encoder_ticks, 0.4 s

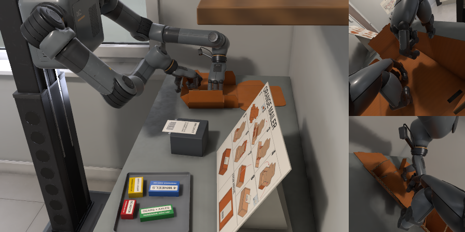R joints 43 1 -85 84 -3 -73 83, 432 229 34, 12 7 -99, 94 33 13, 28, tips 18 15 109, 27 76 109, 6 44 75, -13 40 66. L joints 22 41 -21 82 79 -82 -77, 530 272 -1, 1 5 -100, 2 100 5, 6, tips 17 -30 106, 25 -62 105, 6 -44 72, -13 -40 64. Torso joints 699. Base. Camera 671 -1241 778, -18 85 -50, 98 18 -5
2537,2062,1086,2998,2016,1222,2996,28,18,15,109,27,76,109,6,44,75,-13,40,66,2294,2513,1813,2984,2944,1116,1173,6,17,-30,106,25,-62,105,6,-44,72,-13,-40,64,699,0,0,2048

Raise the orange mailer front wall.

2555,2077,1145,2978,2138,1308,2940,25,17,18,106,26,75,109,6,44,74,-13,40,66,2296,2505,1804,2959,2938,1125,1159,9,17,-28,107,25,-64,108,6,-44,71,-13,-40,64,699,0,0,2048
